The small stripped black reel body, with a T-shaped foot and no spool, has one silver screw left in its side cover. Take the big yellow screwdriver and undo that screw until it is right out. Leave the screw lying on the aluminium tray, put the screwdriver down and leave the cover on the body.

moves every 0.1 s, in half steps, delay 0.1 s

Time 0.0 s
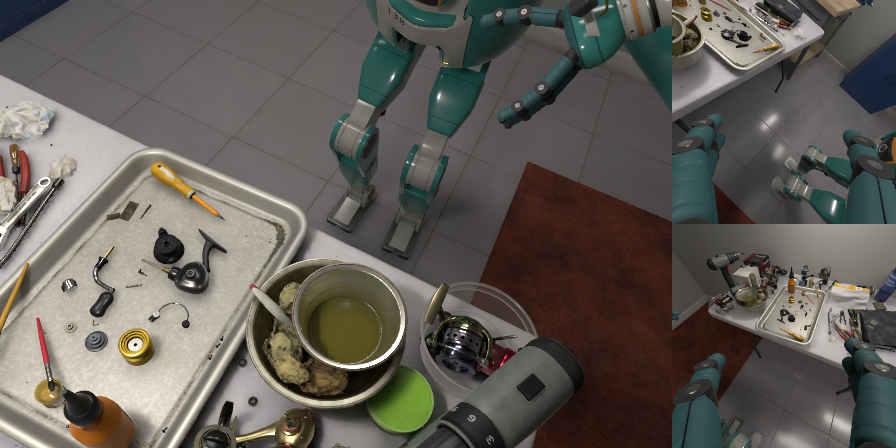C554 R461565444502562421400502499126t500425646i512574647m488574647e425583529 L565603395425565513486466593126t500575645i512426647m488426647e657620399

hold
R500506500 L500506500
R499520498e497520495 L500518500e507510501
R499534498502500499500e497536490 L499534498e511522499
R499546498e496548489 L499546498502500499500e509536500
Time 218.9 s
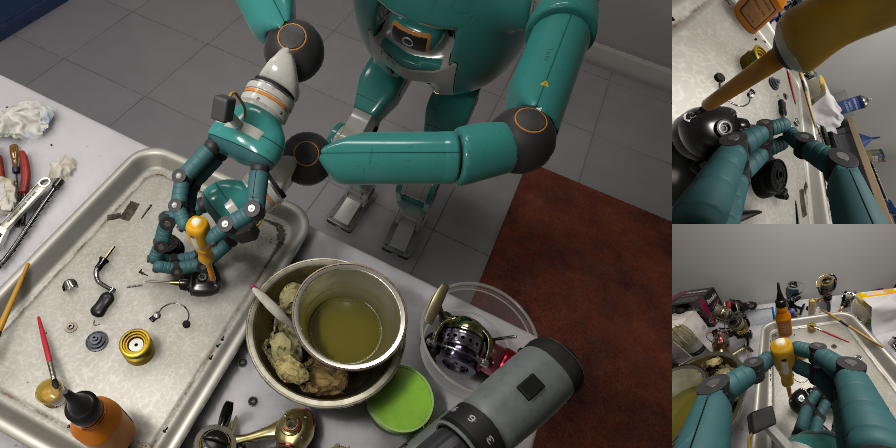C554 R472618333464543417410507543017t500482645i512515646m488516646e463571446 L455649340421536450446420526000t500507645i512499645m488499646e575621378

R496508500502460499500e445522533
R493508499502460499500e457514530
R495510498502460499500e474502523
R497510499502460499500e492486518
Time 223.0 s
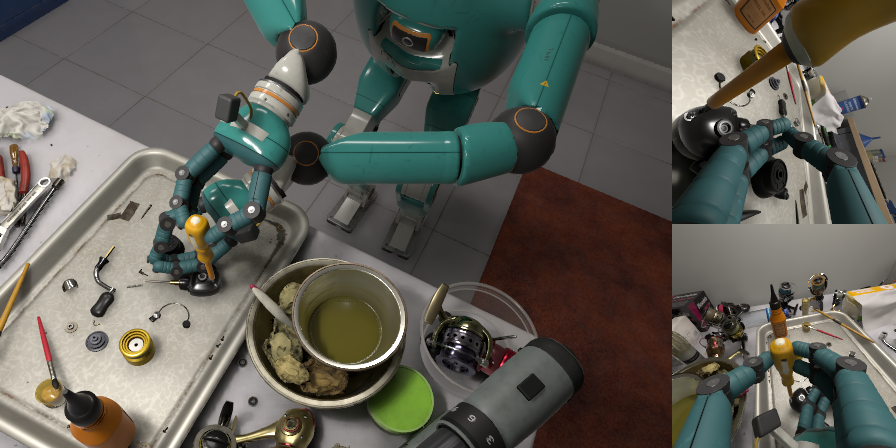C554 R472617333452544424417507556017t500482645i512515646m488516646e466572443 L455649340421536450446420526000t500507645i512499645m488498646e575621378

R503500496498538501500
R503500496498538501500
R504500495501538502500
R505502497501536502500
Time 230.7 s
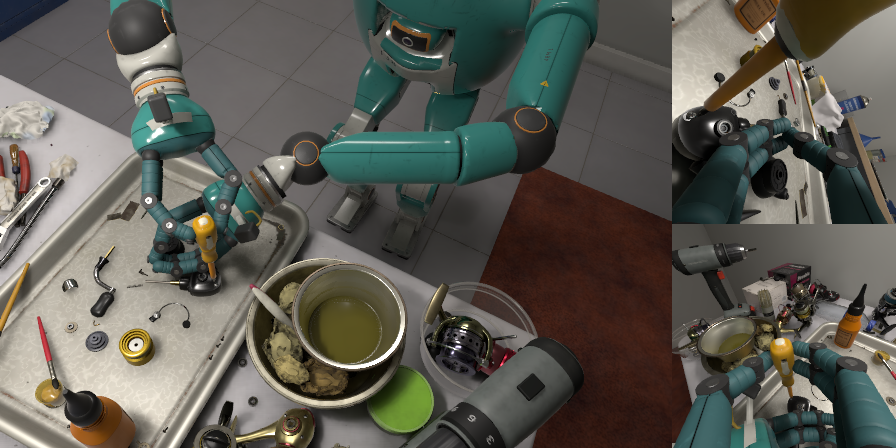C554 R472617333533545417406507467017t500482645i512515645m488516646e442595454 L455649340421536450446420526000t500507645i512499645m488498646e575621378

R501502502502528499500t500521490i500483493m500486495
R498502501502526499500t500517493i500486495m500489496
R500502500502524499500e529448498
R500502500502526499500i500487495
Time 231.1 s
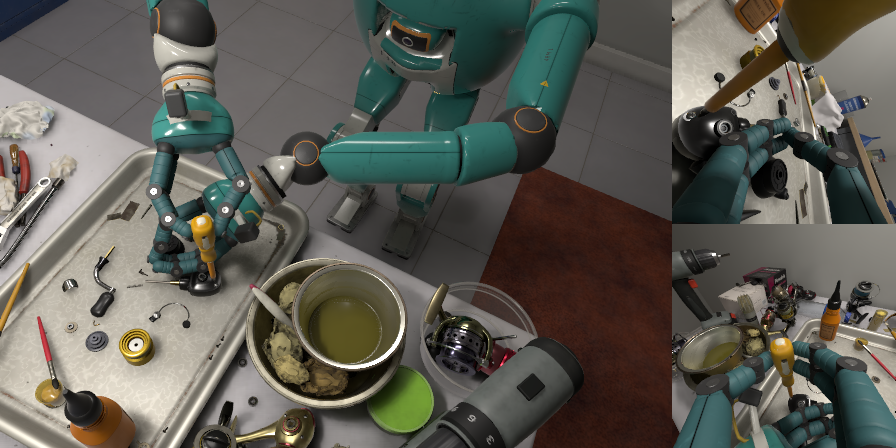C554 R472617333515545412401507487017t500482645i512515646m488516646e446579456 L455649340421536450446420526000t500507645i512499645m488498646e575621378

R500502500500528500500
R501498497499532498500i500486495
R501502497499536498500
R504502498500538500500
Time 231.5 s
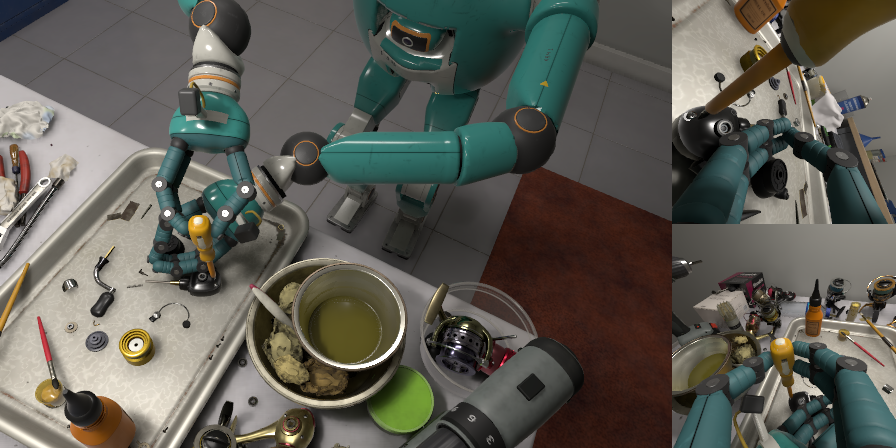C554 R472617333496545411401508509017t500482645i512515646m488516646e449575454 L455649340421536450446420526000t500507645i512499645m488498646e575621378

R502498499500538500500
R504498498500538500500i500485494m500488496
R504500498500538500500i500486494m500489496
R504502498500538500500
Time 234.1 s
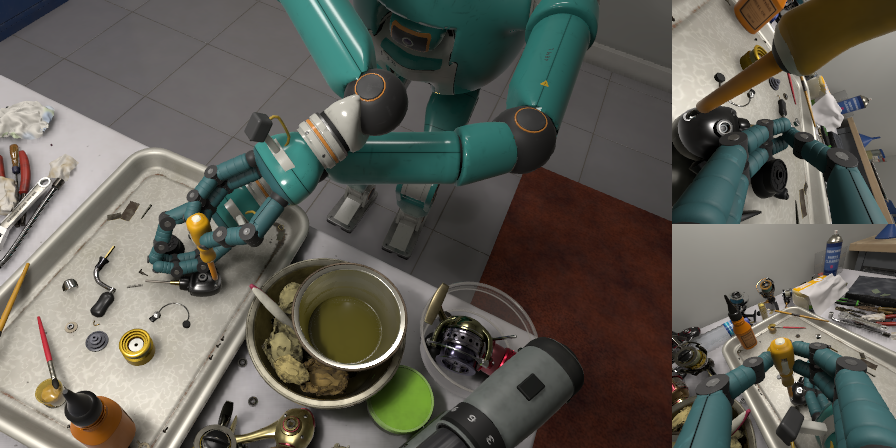C554 R473618334423544454453508588017t500482645i512515645m488516646e490586429 L455649340421536450446420526000t500507645i512499646m488498646e575621378

Ri500481492
R499508498502498499500
R497508499502484499500
R496508500500468500500
R494508501500462500500e427462533
R496508502502460499500
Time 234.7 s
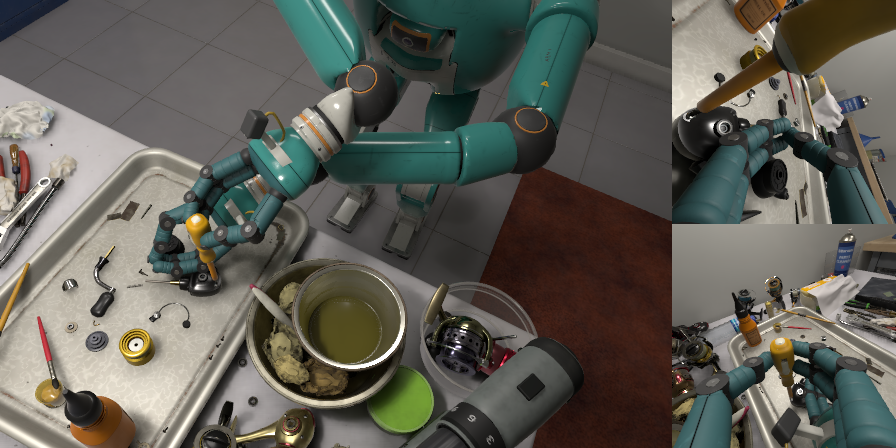C554 R473618333429544445443508582017t500482645i512515646m488516646e483582432 L455649340421536450446420526000t500507645i512499646m488498646e575621378

R496508502502460499500
R494508501502460499500
R496508500502460499500
R496508500502460499500
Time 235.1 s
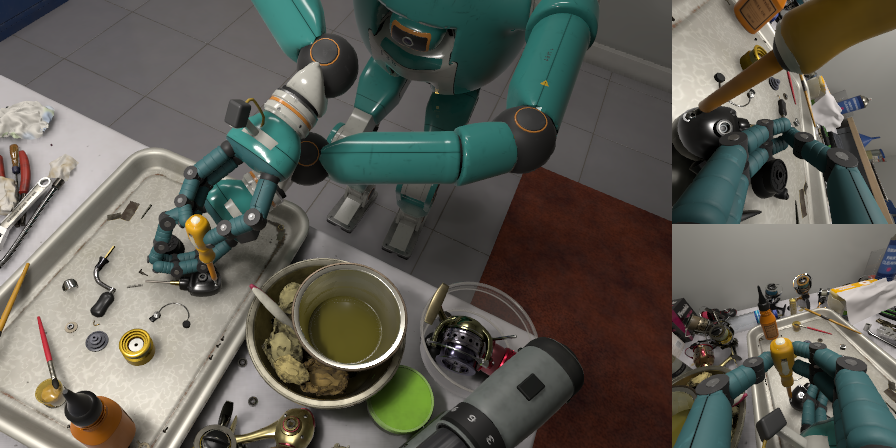C554 R472618334447544427422508562017t500482645i512515646m488516646e468576440 L455649340421536450446420526000t500507645i512499646m488498646e575621378

R496508500502460499500
R496508500502460499500
R496508500502458499500
R495508498502458499500
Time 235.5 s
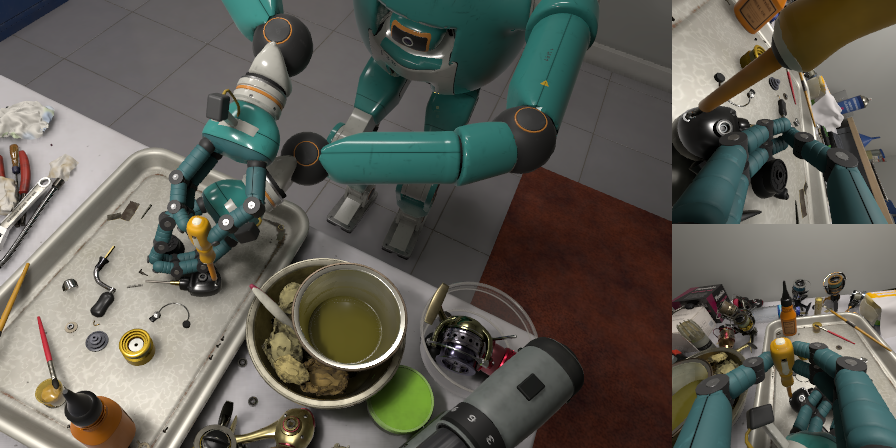C554 R472618333470544415407508537017t500482645i512515646m488516646e456576448 L455649340421536450446420526000t500507645i512499646m488498646e575621378

R495508498502460499500e470500528
R496510500502460499500e479496523
R497510499503464501500e489492517
R497510499503468501500
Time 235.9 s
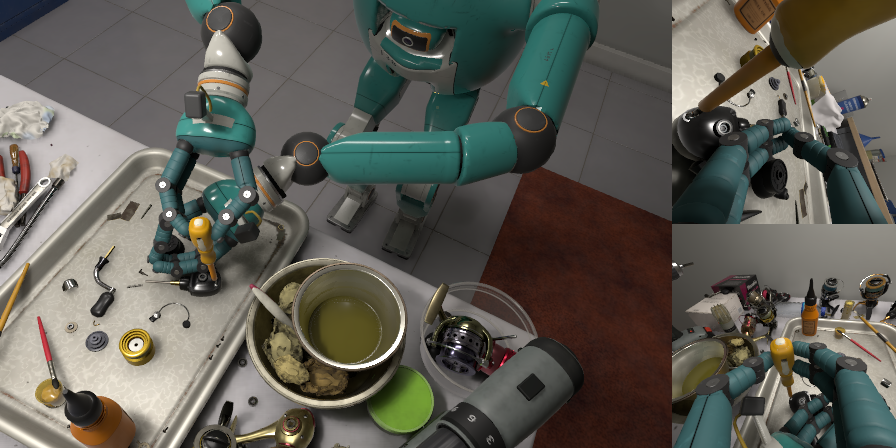C554 R472618333497544410401508507016t500482645i512515645m488516646e449576454 L455649340421536450446420526000t500507645i512499646m488498646e575621378

R497510499502472499500e499490507
R497510499500478500500e492508502
R496510497500482500500
R496508497500482500500
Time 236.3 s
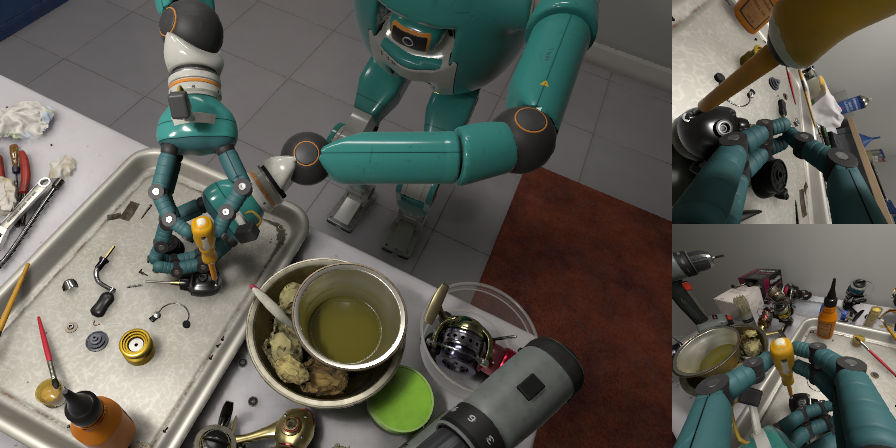C554 R472618333515544412401508487017t500482645i512515645m488516646e449575456 L455649340421536450446420526000t500507645i512499646m488498646e575621378

R496508497502482499500
R497508499502476499500
R499508498500468500500
R496508497500462500500
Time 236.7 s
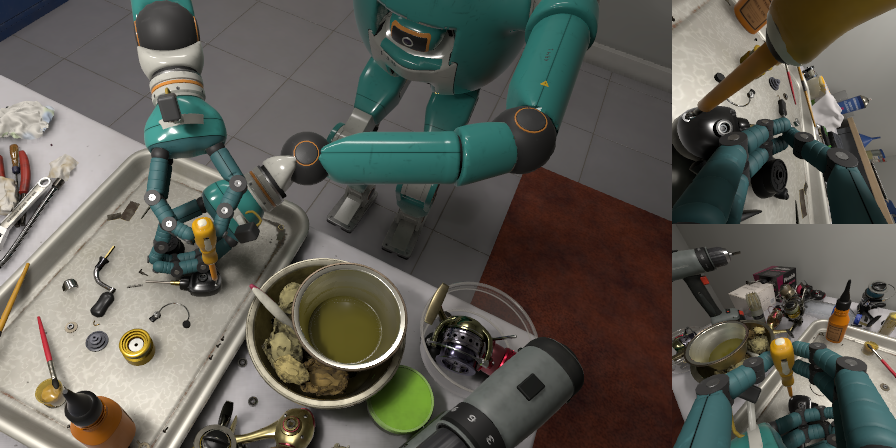C554 R472618333527545415404508473017t500482645i512515645m488516646e442588456 L455649340421536450446420526000t500507645i512499646m488498646e575621378

R498508496502460499500
R498508496500460500500
R500508496500460500500
R501508497500470500500
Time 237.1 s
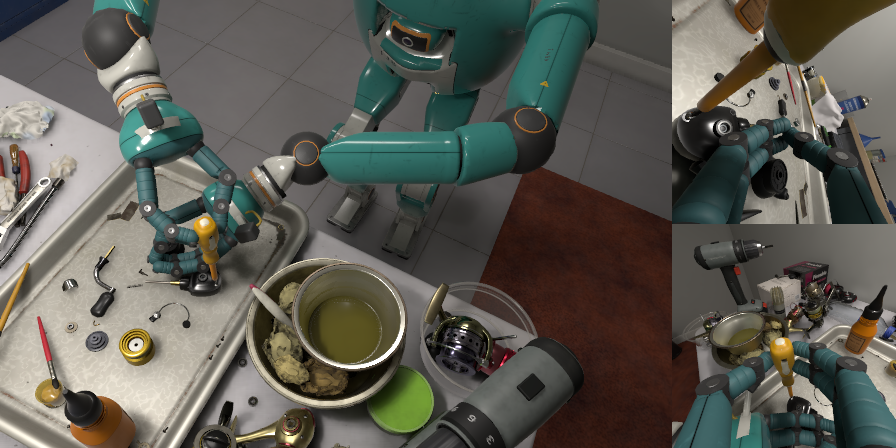C554 R472618333550545426415507447017t500482645i512515645m488516646e444602450 L455649340421536450446420526000t500507645i512499646m488498646e575621378

R502508499500484500500
hold
hold
R500506500502500499500
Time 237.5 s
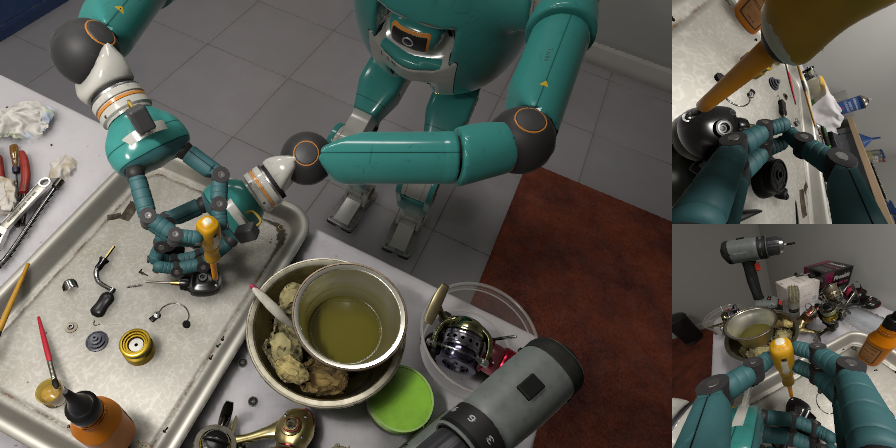C554 R473618333560544433424507436017t500482645i512515645m488516646e450604445 L455649340422536450446420526000t500507645i512499646m488498646e575621378

R500502500
R499496498502504499500
R499494498500516500500
R500494500500530500500t500518493i500485494m500488496
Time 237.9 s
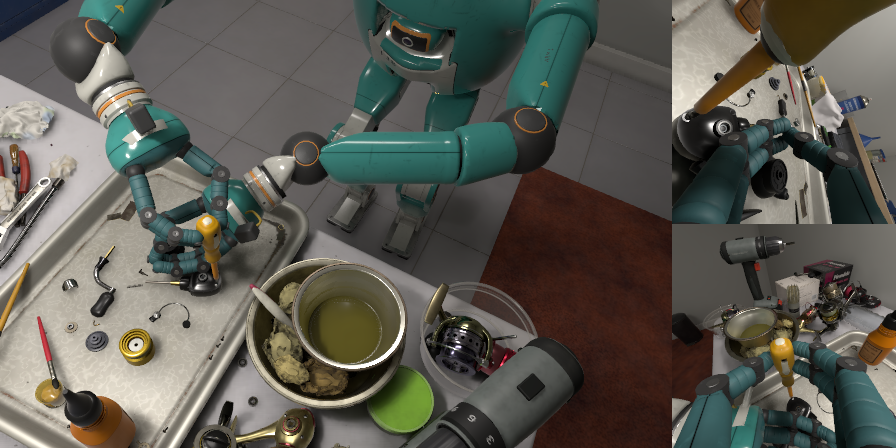C554 R473618333559545433423508437017t500482645i512515646m488516646e449603445 L455649340421536450446420526000t500507645i512499645m488498646e575621378

R499498503500536500500t500516494i500486495m500490497
R501500502500538500500
R503500501500538500500m500489496
R503500501500536500500
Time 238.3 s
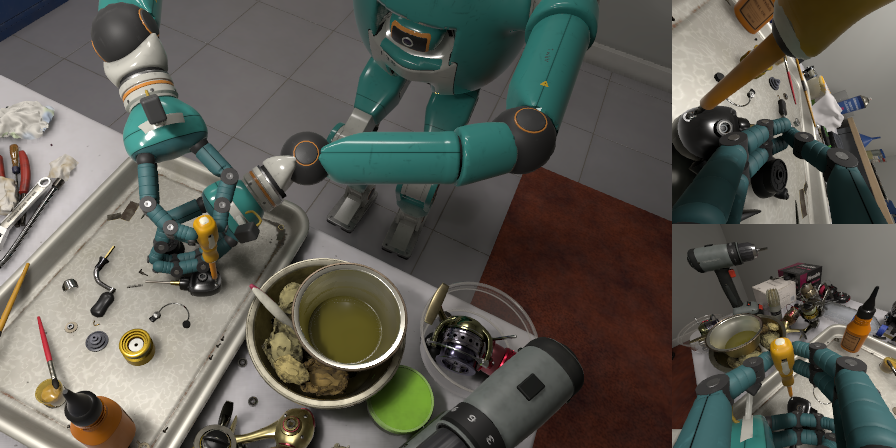C554 R472617333540545420409507458017t500482645i512515646m488516646e442597454 L455649340421536450446420526000t500507645i512499645m488498646e575621378

R500500500500530500500t500519492i500484493m500487495
R500500500501526497500t500517493i500485494m500488496
R500502500501524497500t500516493i500486494m500489496
R500502500502524499500t500517493m500488496e529448498
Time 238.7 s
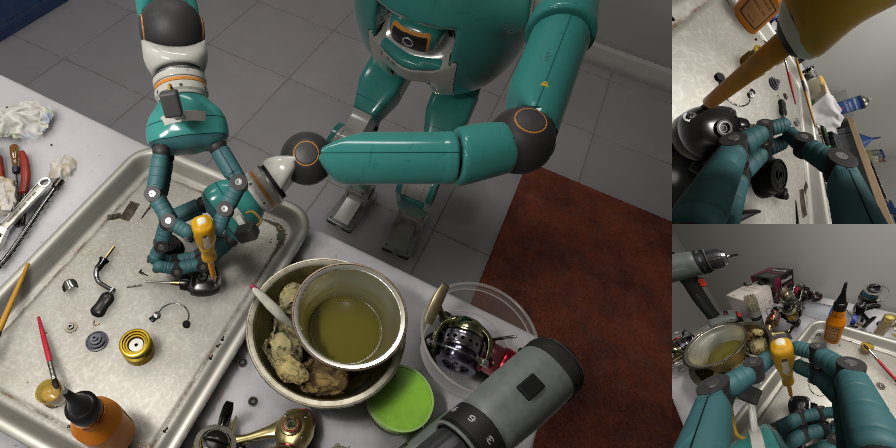C554 R472617333521544413402507481017t500482645i512515646m488516646e444583456 L455649340421536450446420526000t500507645i512499645m488498646e575621378

R500502500503526501500t500516493m500489496
R500502500500526500500
R502500499500530500500
R499500498500536500500
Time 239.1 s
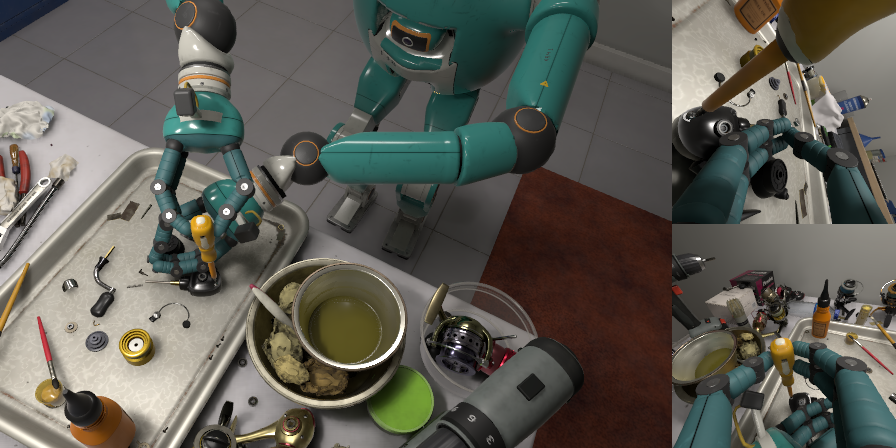C554 R473617333505545411400507498017t500482645i512515646m488516646e448576455 L455649340421536450446420526000t500507645i512499645m488498646e575621378

R503500496500538500500
R504502498500538500500
R504500498500538500500
R504500498500538500500
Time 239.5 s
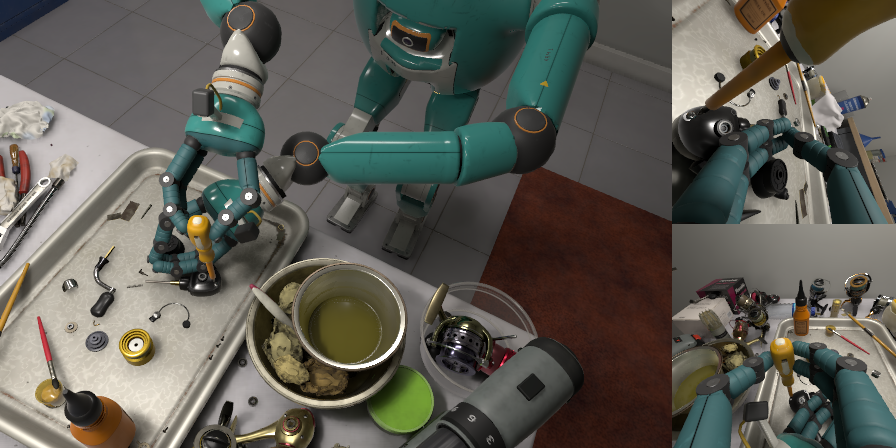C554 R472617333480545413404508526017t500482645i512515646m488516646e453577450 L455649340421536450446420526000t500507645i512499645m488498646e575621378

R504502498500538500500
R504502498500538500500e554494466
R504500498500538500500t500517493i500485494m500488496
R504500498499538503500
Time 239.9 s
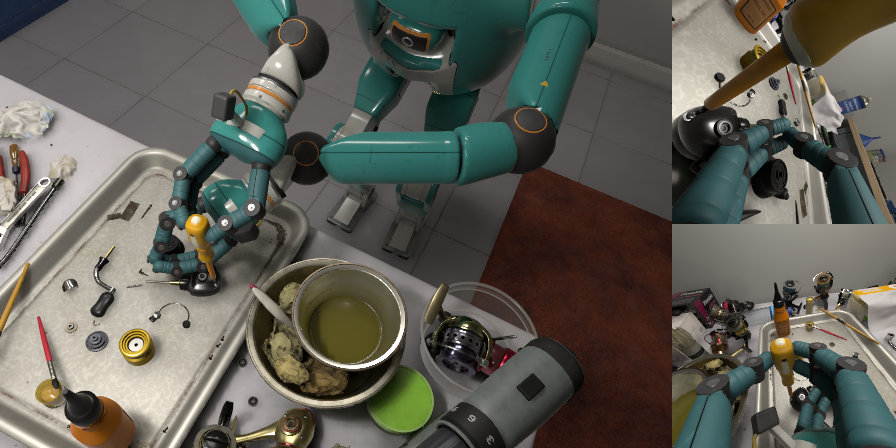C554 R472617333456545422415508552017t500482645i512515646m488516646e463576443 L455649340422536450446420526000t500507645i512499645m488498646e575621378

R504502498501538502500t500516494i500486495m500489496
R503502496500538500500
R504500495500538500500
R505502497500536500500
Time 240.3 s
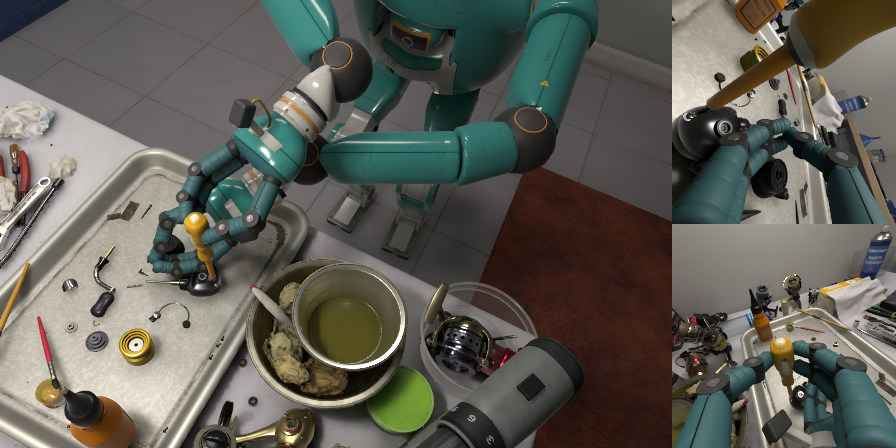C554 R473617333436545438433508574017t500482645i512515646m488516646e476579435 L455649340421536450446420526000t500507645i512499645m488498646e575620378

R505502497500528500500
R502504499500520500500
R500504500501512502500
hold
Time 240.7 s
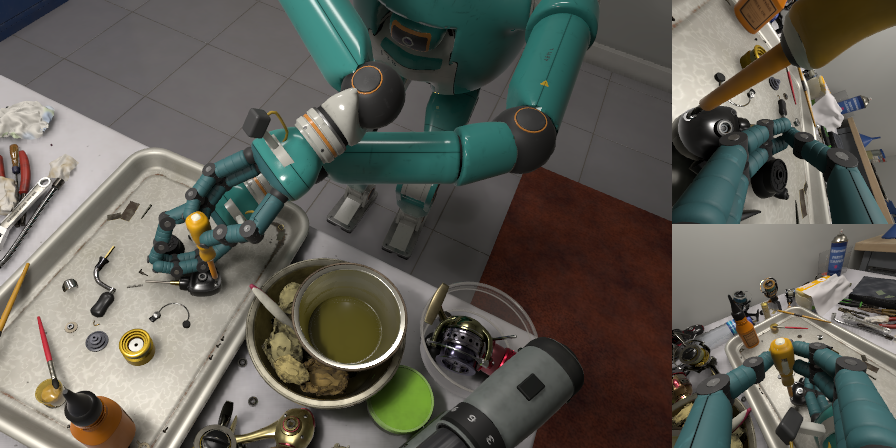C554 R473617334424545453451508587017t500482645i512515646m488516646e489584429 L455649340421536450446420526000t500507645i512499645m488498646e575620378

R499500498498500501500
hold
hold
R499502498502500499500
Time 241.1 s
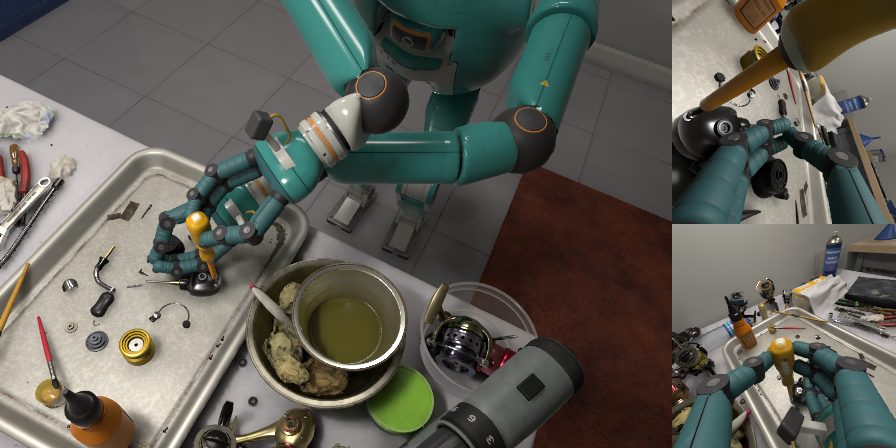C554 R473617334423544454453508588017t500482645i512515646m488516646e491585429 L455649340421536450446420526000t500507645i512499645m488498646e575620378

R498504496
R499508498
R499508498
R497508499
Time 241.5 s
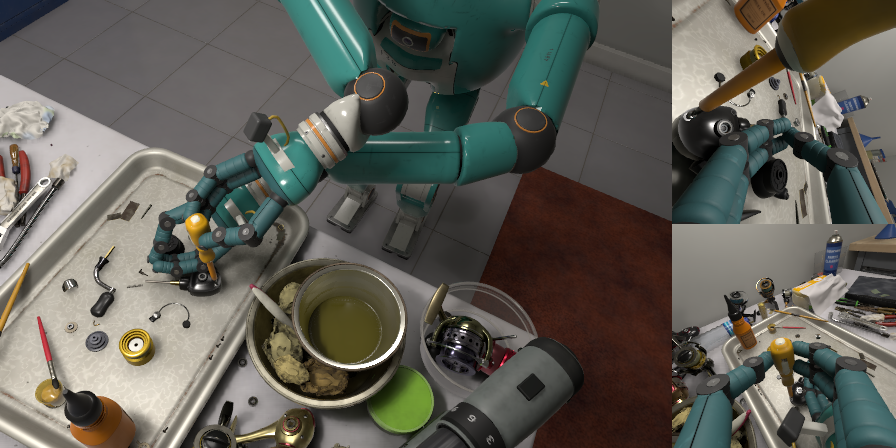C554 R473618333423545455453508588017t500482645i512515646m488516646e491586429 L455649340421536450446420526000t500507645i512499645m488498646e575621378

Rt500517493i500485494m500488496 Lt500499499
R500508500t500520491i500483492m500486494
Rt500522490i500481492m500484494 Lt500498499
Rt500523489i500480491m500483493
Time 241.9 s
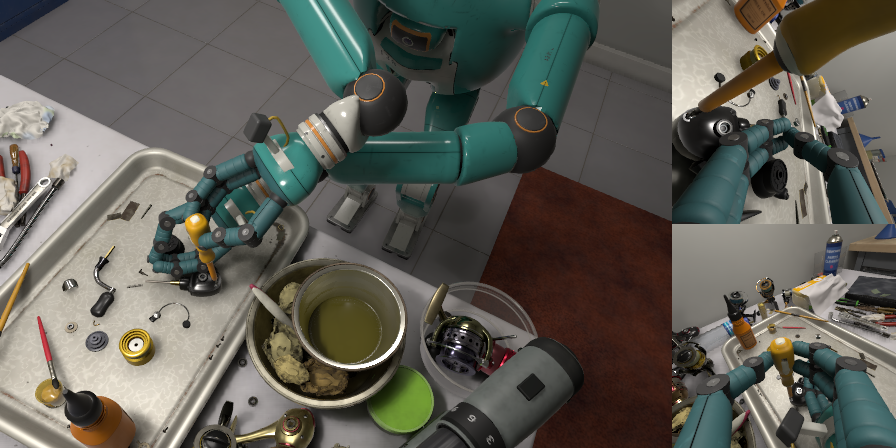C554 R473618333423545455453508588017t500482645i512515646m488516646e491586429 L455649340421536450446420526000t500507645i512499645m488498646e575621378

hold
R499506498
R500502500
R501498502
hold
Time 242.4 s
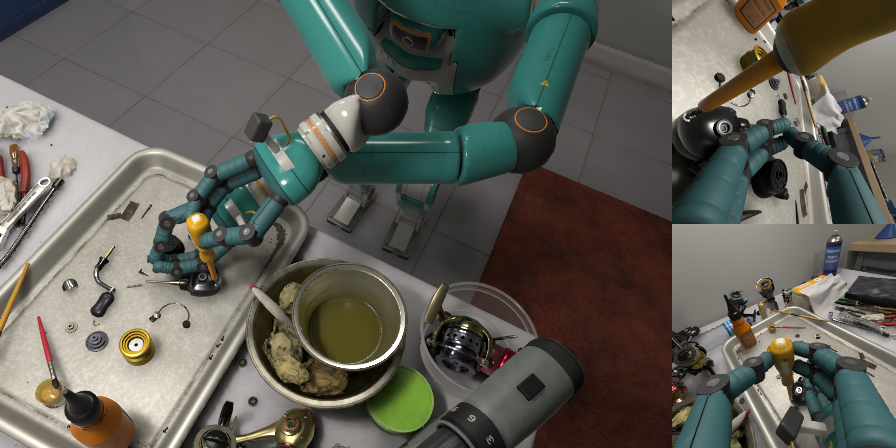C554 R473618334423545455453508588017t500482645i512515646m488516646e491586429 L455649340421536450446420526000t500507645i512499645m488498646e575620378

Rt500518493i500485494m500488496
R499504498t500516493i500486494m500489496
R499506498
R500508500
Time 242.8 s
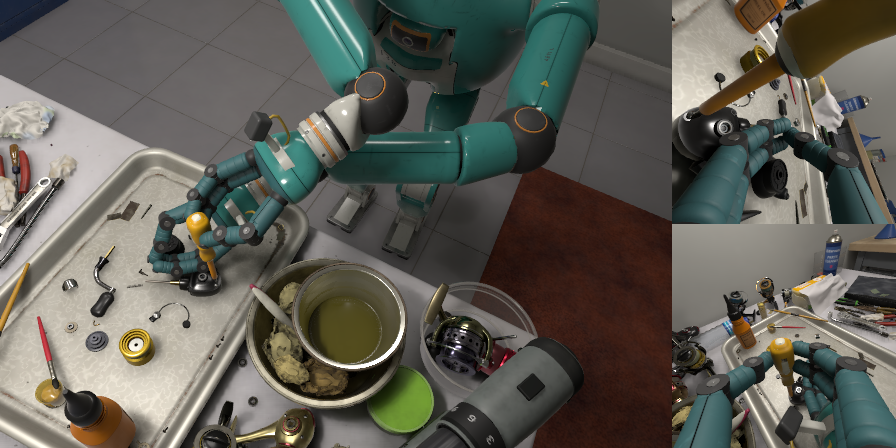C554 R473618334423545455453508588017t500482645i512515646m488516646e490585429 L455649340421536450446420526000t500507645i512499645m488498646e575620378

Rt500517493i500485494m500488496
Rt500520492i500483493m500486495
Rt500522490i500481492m500484494
Rt500523489m500483493
Ri500481491
hold
R499502498
R499498498
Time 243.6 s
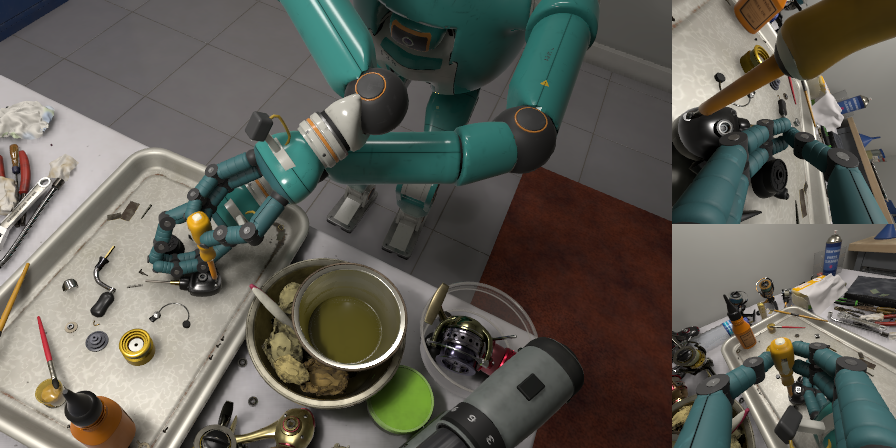C554 R473618334423545455453508588016t500482645i512515646m488516646e490585429 L455649340421536450446420526000t500507645i512499645m488498646e575621378

R498498496
R497498495t500518493i500485494m500488496
Rt500516494i500486495m500489496
R499502498
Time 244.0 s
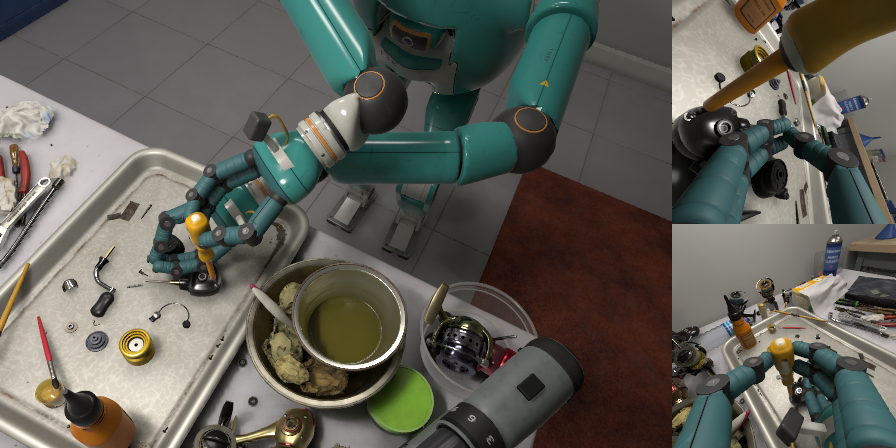C554 R473618333423545455453508588017t500482645i512515646m488516646e491585429 L455649340421536450446420526000t500507645i512499645m488498646e575620378

R500506500
R500508500
R499506498
R499508498t500517493i500485494m500488496
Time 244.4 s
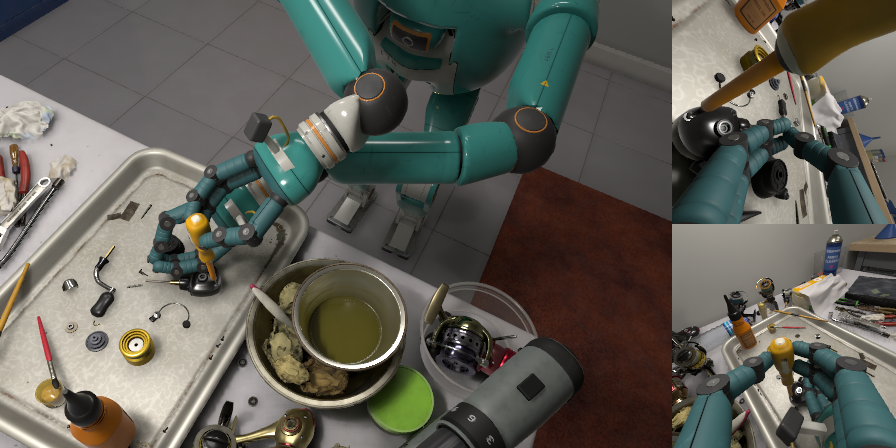C554 R473618333423545455453508588017t500482645i512515646m488516646e491586429 L455649340421536450446420526000t500507645i512499645m488498646e575621378

Rt500520491i500483493m500486495
Rt500522490i500481492m500484494
Rt500523489i500481491m500483493
hold
R499508498502496499500
R497508499502482499500
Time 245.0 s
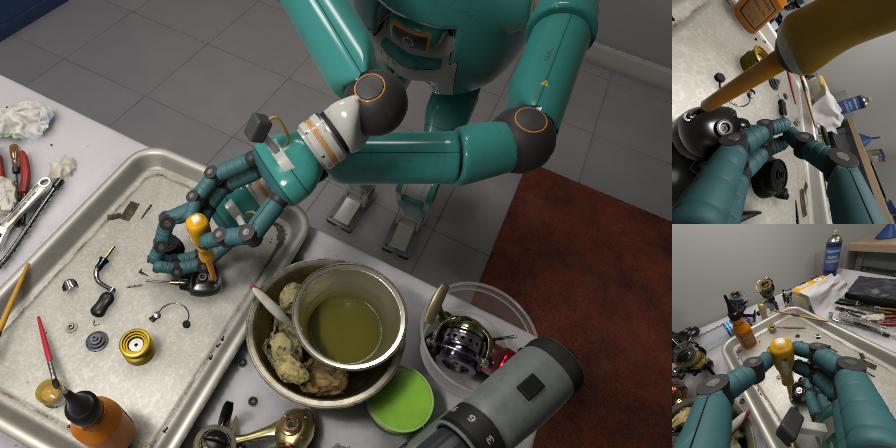C554 R473618333423545454453508588016t500482645i512515646m488516646e491586429 L455649340421536450446420526000t500507645i512499645m488498646e575621378

R496508500502468499500
R494508501502462499500
R494508501502462499500
R496508502501460497500
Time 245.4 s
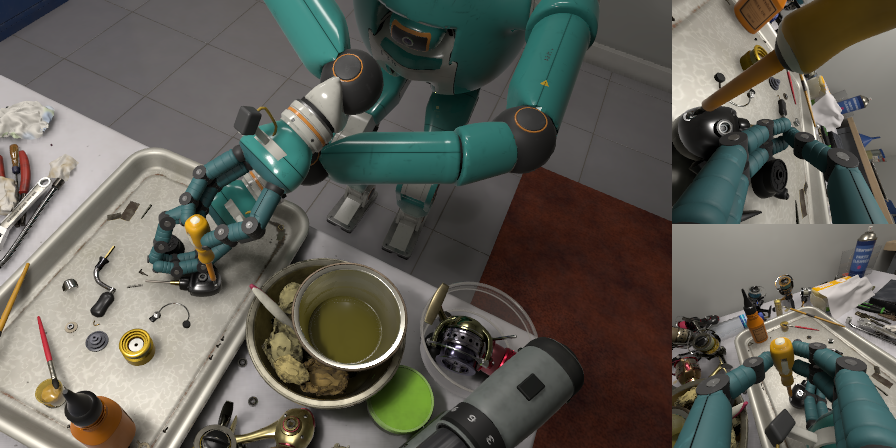C554 R473618333435544438434507575016t500482645i512515646m488515646e479580434 L455649340421536450446420526000t500507645i512499645m488498646e575621378

R496508502501460497500
R494508501502460499500
R496508500502460499500
R496508500502460499500e448496538
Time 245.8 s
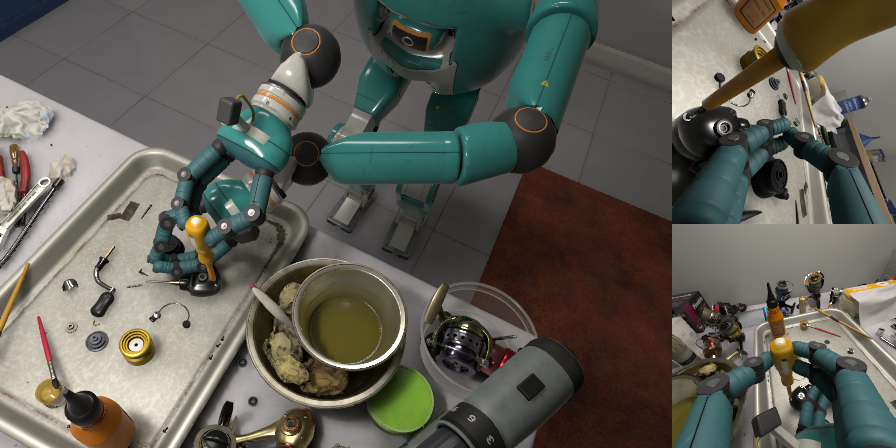C554 R472618333456545422415508553016t500482645i512515645m488515646e464577442 L455649340421536450446420526000t500507645i512499645m488498646e575621378

R496508500502460499500e452498538
R496508500502460499500e453506535
R496508500502460499500e460506531
R496508500502460499500e466504530
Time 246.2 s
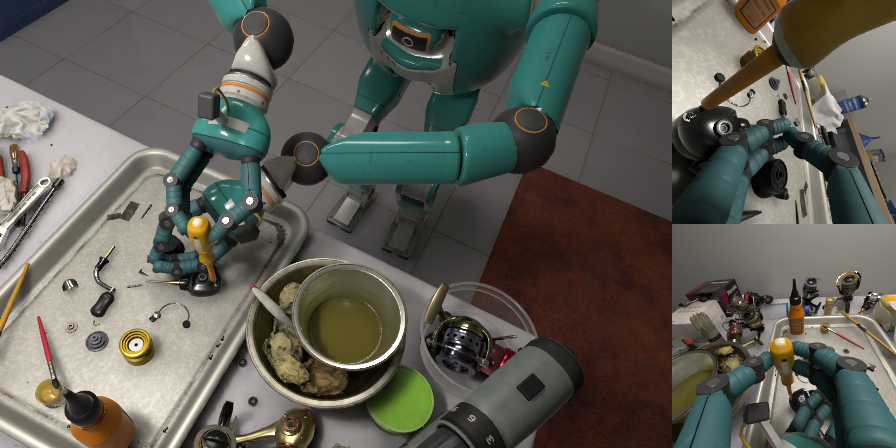C554 R472618333480545413404508526016t500482645i512515645m488515646e454577449 L455649340421536450446420526000t500507645i512499645m488498646e575621378

R496510500502460499500e475500525
R495510498502462499500
R497510499503466501500
R497510499501470502500e492502507
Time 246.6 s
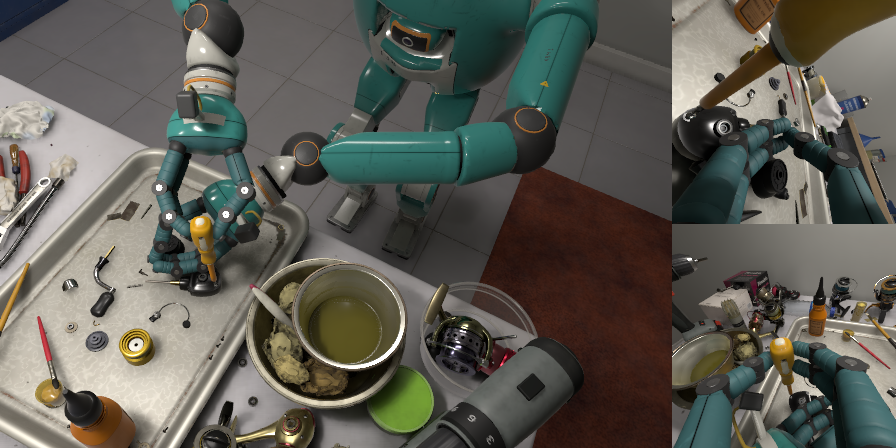C554 R472618333505545411400508498016t500482645i512515645m488515646e449576455 L455649340421536450446420526000t500507645i512499645m488498646e575621378

R496508497500474500500e480530502
R495508496500478500500
R498508496500478500500
R497508499502472499500
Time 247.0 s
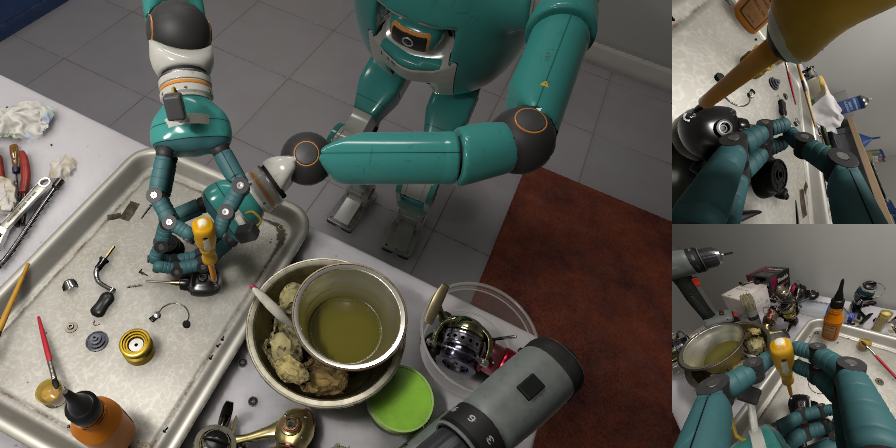C554 R472618333521545413402507480016t500482645i512515645m488515646e445581456 L455649340421536450446420526000t500507645i512499645m488498646e575621378

R497508499502466499500
R496508497500462500500
R498508496500460500500
R498508496502460499500
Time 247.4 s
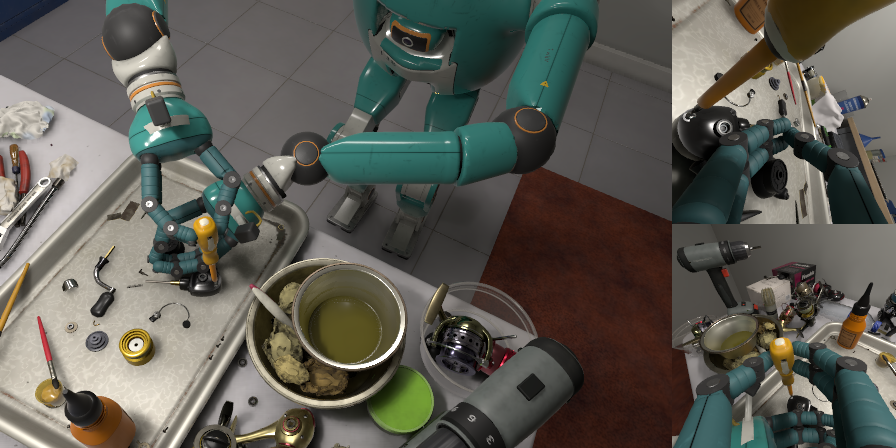C554 R472618333542545421410507456016t500482645i512515645m488516646e442597454 L455649340421536450446420526000t500507645i512499645m488498646e575621378

R499508498502460499500
R502508499499470498500
hold
hold
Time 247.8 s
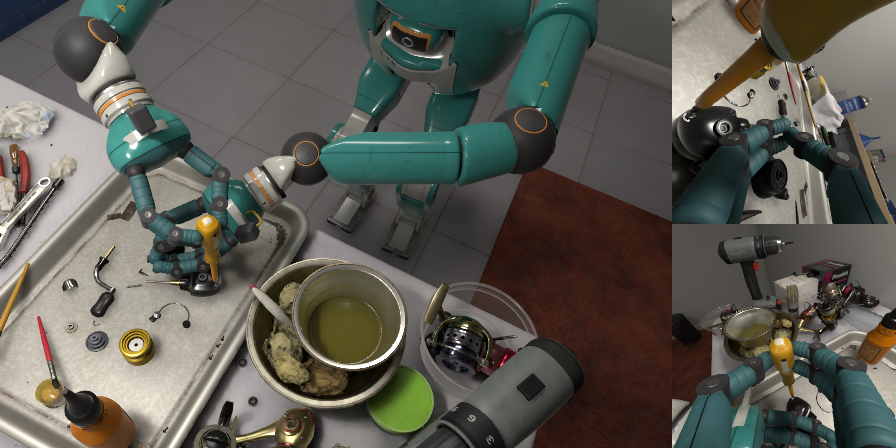C554 R473618333559545433423507437016t500482645i512515645m488516646e449604445 L455649340421536450446420526000t500507645i512499645m488498646e575621378

hold
R501500497
R501496497503502501500
R501494497501516502500
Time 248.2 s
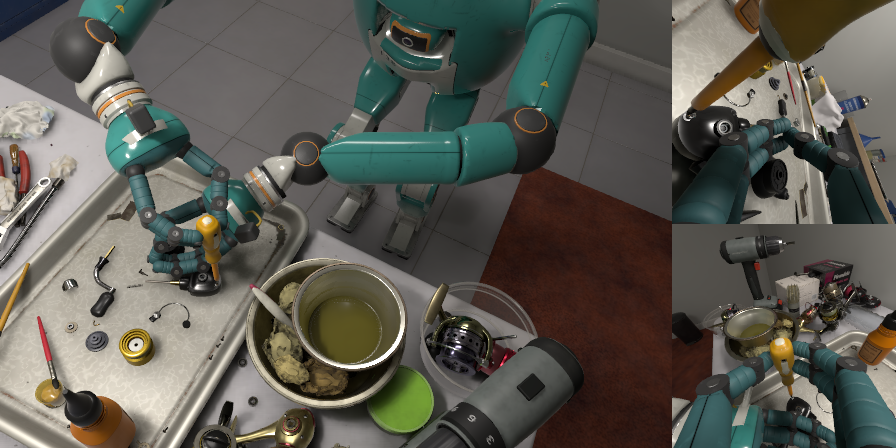C554 R473618333559545433423508436016t500482645i512515645m488516646e450604445 L455649340421536450446420526000t500507645i512499645m488498646e575621378

R500494500500530500500t500518493i500486495m500488496 Li500499500
R499498503500536500500t500516493i500487495m500489496
R501500502500538500500
R503500501500538500500
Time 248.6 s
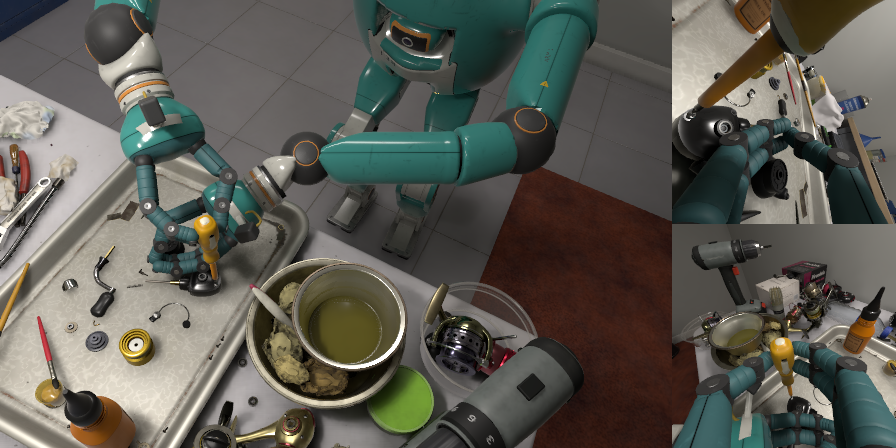C554 R472617333543546422411507455017t500482645i512515646m488516646e443600451 L455649340421536450446420526000t500507645i512499645m488498646e575621378

R501500502500536500500
R500500500499532498500t500518492i500486494m500488495
R500502500501528497500
R500502500502526499500e528438501
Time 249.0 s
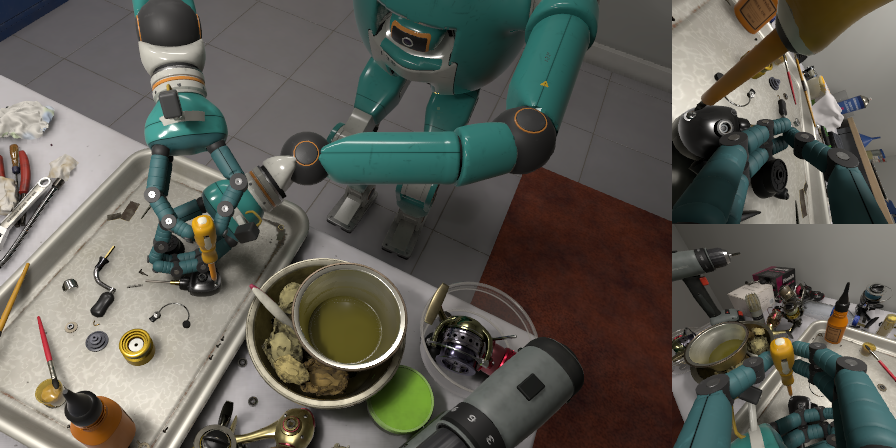C554 R472617333522545413402507479017t500482645i512515646m488516646e443586456 L455649340421536450446420526000t500507645i512499645m488498646e575621378

R500502500502528499500t500520491i500484493m500486494e523460496
R500502500502530499500t500518492i500485494m500487495
R502500499500532500500t500516494i500487495m500489496
R502498499500536500500
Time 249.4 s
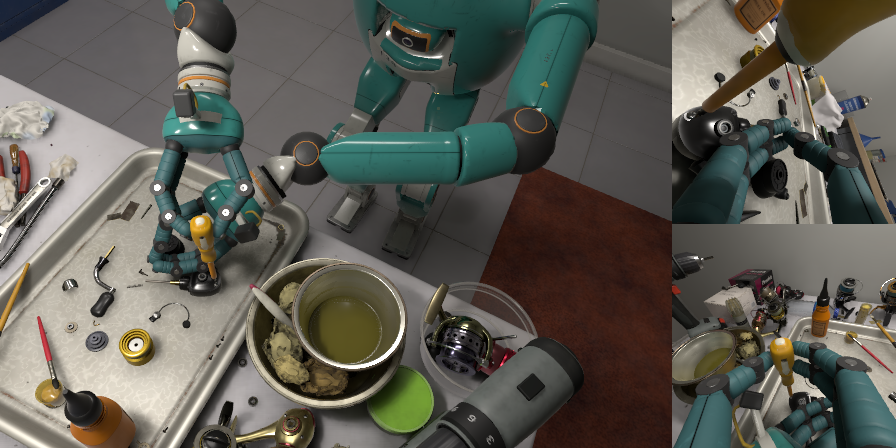C554 R472617333504546411400507500017t500482645i512515646m488516646e447577455 L455649340421536450446420526000t500507645i512499645m488498646e575621378

R501500497500538500500
R503500496498538501500
R504500498500538500500t500517493
R504500498500538500500t500518493i500486495m500488496
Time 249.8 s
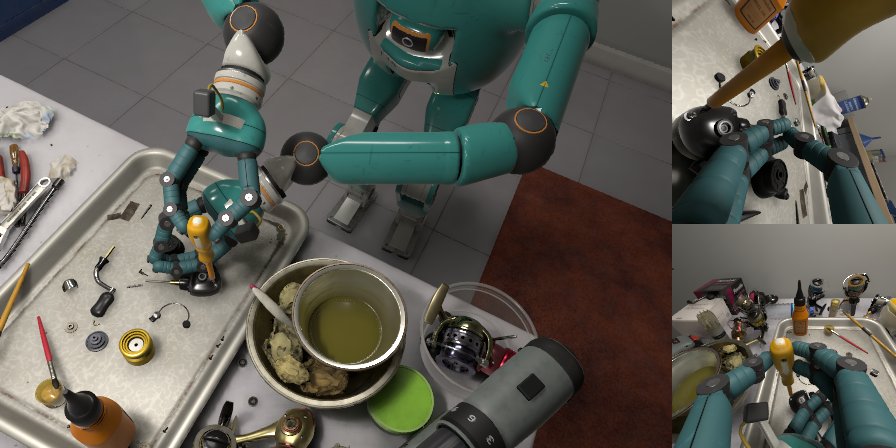C554 R472617333479545413404507527017t500482645i512515646m488516646e452578451 L455649340422536450446420526000t500507645i512499645m488498646e575621378

R502500499500538500500
R502502499500538500500t500516493i500487495m500489496
R504502498500538500500t500517492i500485494m500488495e556498465
R505502497500538500500t500516493i500486494
